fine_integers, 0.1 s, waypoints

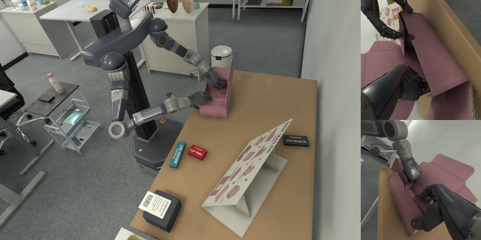R 479 -32 853, 22 48 -85, 42 74 52, 65, tips 15 7 124, 21 87 125, 4 87 125, -13 86 121, -28 89 109. L 526 165 838, 61 45 -66, -52 85 10, 0, tips 15 -40 124, 22 -53 126, 3 -52 124, -13 -46 120, -28 -49 109. Base. Camera 906 -851 1694, -41 55 -72, 87 48 -13
47940,-3197,85311,7388,28352,8194,6470,1506,730,12410,2083,8697,12545,424,8704,12469,-1258,8633,12144,-2798,8857,10946,52561,16456,83837,-5838,22427,3964,0,1547,-4037,12399,2184,-5263,12598,315,-5174,12386,-1259,-4612,12044,-2803,-4927,10942,0,0,0

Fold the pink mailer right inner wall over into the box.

48016,-3062,83712,7482,28807,1886,6406,1508,748,12411,2083,8638,12546,319,8660,12553,-1254,8694,12142,-2780,8862,10956,52535,16460,83097,-5904,22692,4041,0,1947,-7037,10899,1884,-2863,11398,482,-4479,12010,-1309,-4985,12287,-2783,-5004,10939,-2,-2,4
